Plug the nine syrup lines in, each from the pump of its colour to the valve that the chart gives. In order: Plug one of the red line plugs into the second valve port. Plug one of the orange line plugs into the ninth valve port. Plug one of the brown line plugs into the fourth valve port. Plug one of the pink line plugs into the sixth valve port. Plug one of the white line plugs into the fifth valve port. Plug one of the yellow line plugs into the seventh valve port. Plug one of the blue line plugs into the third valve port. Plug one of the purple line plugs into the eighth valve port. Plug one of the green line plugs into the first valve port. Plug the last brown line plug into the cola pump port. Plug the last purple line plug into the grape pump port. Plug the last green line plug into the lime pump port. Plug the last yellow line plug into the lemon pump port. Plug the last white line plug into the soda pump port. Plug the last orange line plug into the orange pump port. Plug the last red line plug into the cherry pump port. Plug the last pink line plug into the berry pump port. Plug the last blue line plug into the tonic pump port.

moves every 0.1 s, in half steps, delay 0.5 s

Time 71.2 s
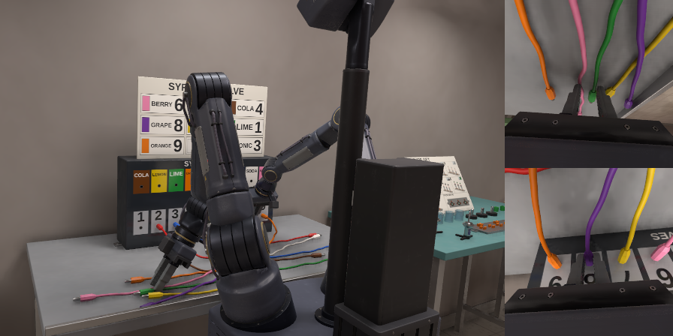C508 R502598632472584546414500449014e571504568 L441613505454584473550500414026e472491491

L486506483
hold
L495506491497498499500
hold
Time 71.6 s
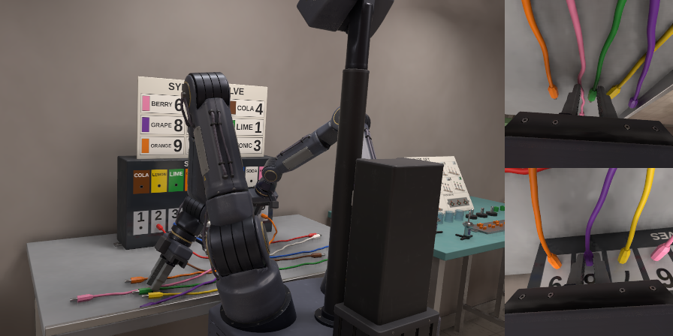C508 R502598632472584546414500449014e571504568 L438613504454585474550501413027e470491489

hold
R502498495500500500515 L495506491498498501473
hold
hold
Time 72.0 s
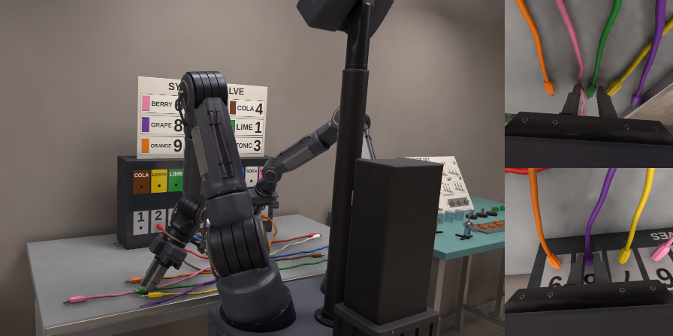C508 R502598632472584546414500449014e571504568 L436613503454585475550501413027e470491488

hold
hold
hold
R501496497 L500504491496500497500
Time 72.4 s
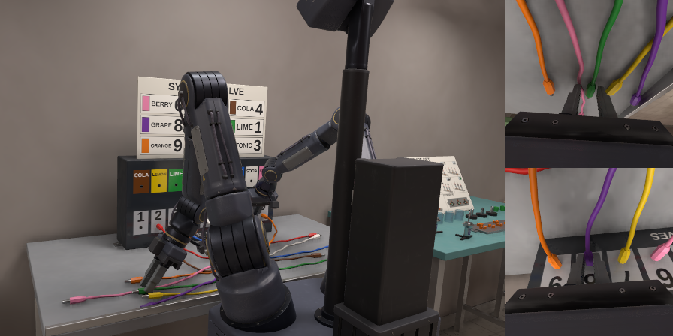C508 R502598632472584546414499449014e572504568 L436613503454585474550501413027e470491488

R510486485500502500500 L499490494496504497500
R520476473500506500500 L498474496499510498500
R527476470500516500500 L497458506500520500500
R531484470500528500500e498478471 L497450515500528500500
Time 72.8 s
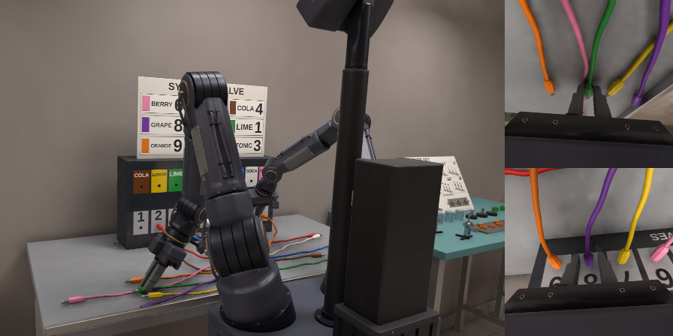C508 R502598631472584546414500449029e572504568 L436613503453585474550501414015e470491489

R534492470500534500500 L494448526500534500500
R538496468499538498500 L491450534501536502500
R538498466499538498500 L490458544501534502500
R538500466500538500500 L489464551500536500500
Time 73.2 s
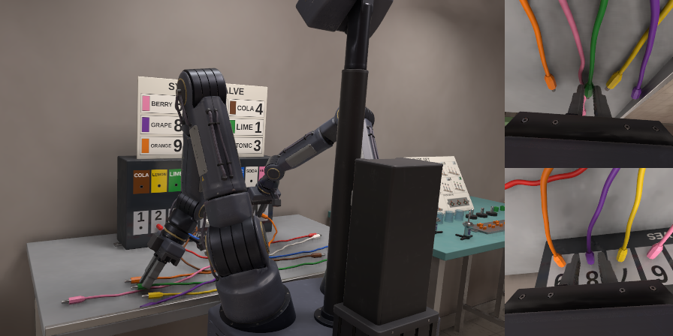C508 R506595627475584548411499454029e574500563 L435608503452585477543500410015e470489481

R538500468500536500500 L488472554500536500500
R538502466500536500500 L488478559500536500500
R538504466500538500500 L489484560500534500500
R538504466499538498500 L489488560500536500500
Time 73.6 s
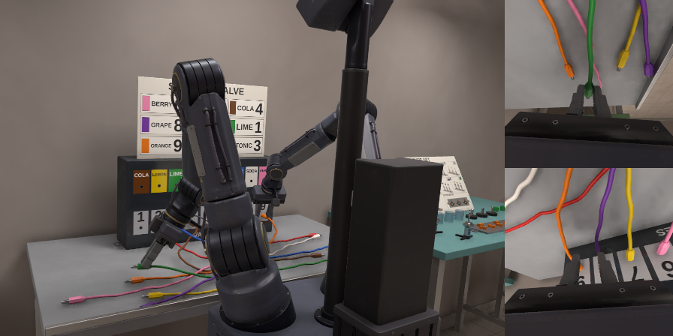C508 R514594620489585552402500480029e572496557 L433597511448585491518500402015e469486468

R538504466499538498500 L489492560500536500500
R538506466500538500500 L489496560503536501500
R538506466500536500500 L489498560503534501500
R537506464500536500500 L490498562500536500500
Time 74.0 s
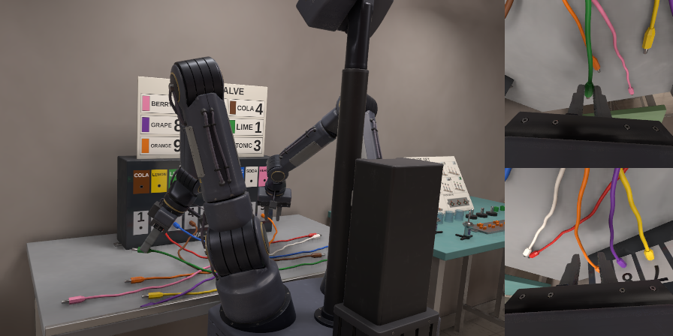C508 R522594614504584554400499508029e571493552 L430593523448585504491499400015e469487467

R537508464500538500500 L490498562500536500500
R537508464499538498500 L489500560502536499500
R537508464499536498500 L488502559502536499500
R537508464500536500500 L488504559500534500500
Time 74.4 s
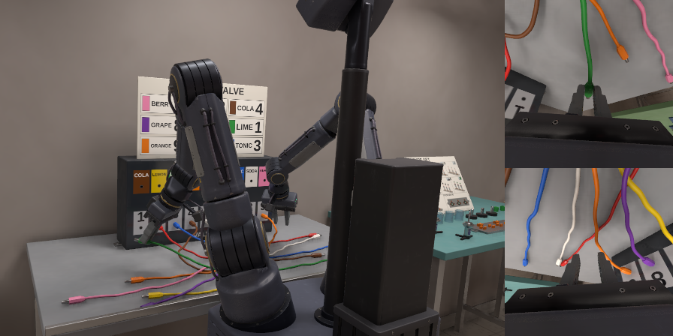C508 R530595606519585550407499536029e570492550 L427592537450585518465500406015e468487471

R537508464500538500500 L489506560500536500500
R536510465498536501500 L489508556502534499500
R536510462498536501500 L489508551503532501500
R535508463500538500500 L491510546501530502500
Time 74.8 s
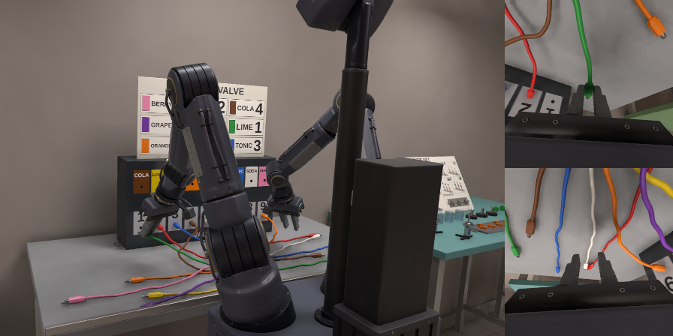C508 R537597600531584544418500558029e568492549 L425592549457585529444500417015e466489475

R534508466499534498500 L493510538500526500500
R530508470499530498500 L494510531500520500500
R527506474500526500500e506502506 L494510526500512500500
R522506477500522500500e507502505 L493510522
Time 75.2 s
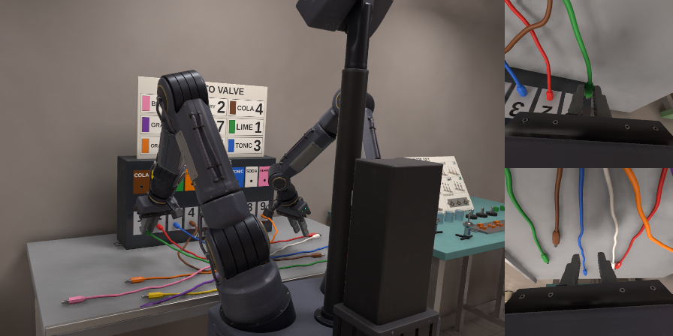C508 R546600591542585532440500580029e568491548 L422594563467585541422500437015e458493482

R521506480500516500500 L496506514
R517504482500508500500
R511502487
hold
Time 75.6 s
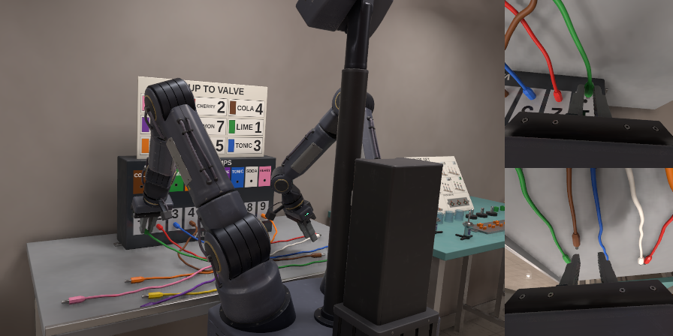C508 R553601585549585521460500592029e568491548 L420597571473585545414500449015e452498485

hold
hold
hold
L498496505
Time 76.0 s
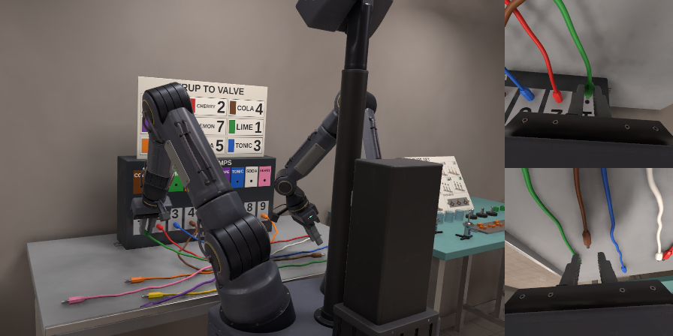C508 R556602582550585517468500595029e570491548 L419598573473585545414500449015e451499487

L493494513
L491496514500502500500
L493498513
L495500512
L496498509
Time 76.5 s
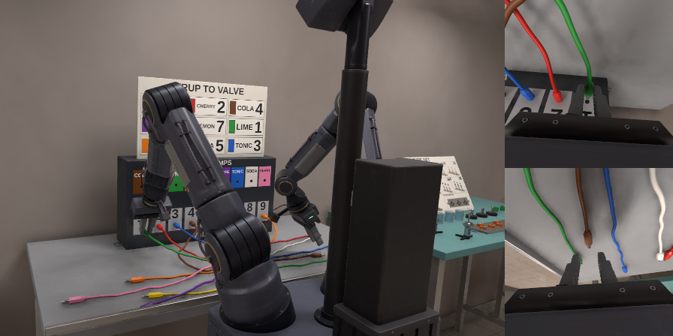C508 R556603582550585517467500595029e569491548 L419598573473585545414500449015e451499487

L497498504
hold
L500498500
hold
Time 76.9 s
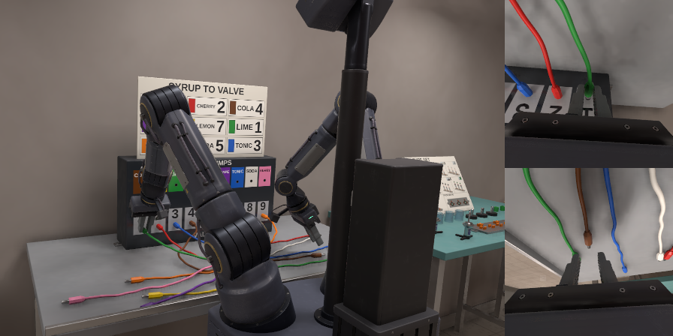C508 R556603582550585517467500595029e569491548 L417597576474585545413500450015e449501488

hold
hold
R502518499 L496498509
R502536499 L491498516
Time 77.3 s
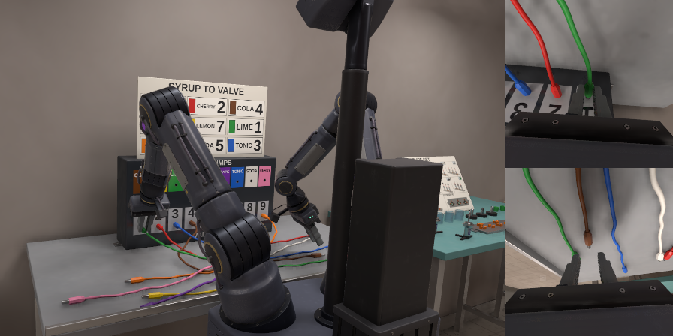C508 R556603582550585517467500595029e569491548 L416597577474585545413500450015e449501489

R501542502 L489498522
R501536502500498500500 L489498522
R500530500 L488498520
R500522500 L494498510
R500510500 L497498504
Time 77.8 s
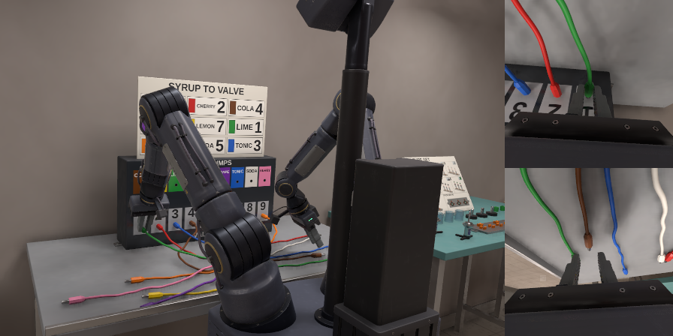C508 R556607582550585517467500595029e566493550 L416597579474586545413500450015e448502491

R500502500 L503498496
L503496494
hold
hold
